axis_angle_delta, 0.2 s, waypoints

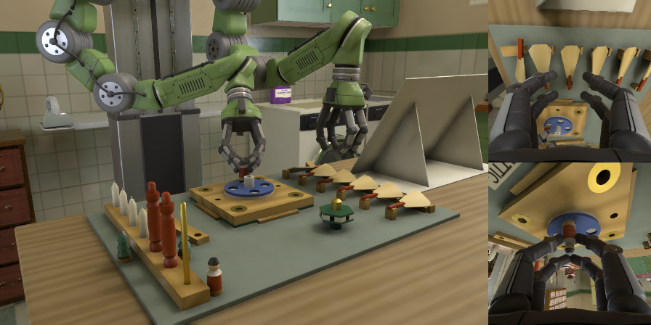R 416 3 91, 54 -29 -79, 46 89 0, 14, tips 18 -15 146, 18 15 147, -18 7 144, -18 -6 144. L 478 227 111, 0 -7 -100, 100 0 0, 38, tips 18 27 147, 18 -27 147, -18 -27 147, -18 27 147. Base. Camera 1112 -437 309, -82 52 -25, 54 84 -1

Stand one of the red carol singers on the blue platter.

right position: 0.0 0.0 -0.2; gripper: 0.0; thumb: 0.0 0.7 -0.3; index: 0.0 -1.0 -0.4; middle: 0.0 -0.3 -0.1; ring: 0.0 0.2 -0.1
left position: 0.0 0.0 0.0; gripper: 3.8; thumb: 0.0 0.0 0.0; index: 0.0 0.0 0.0; middle: 0.0 0.0 0.0; ring: 0.0 0.0 0.0
base: 0.0 0.0 0.0
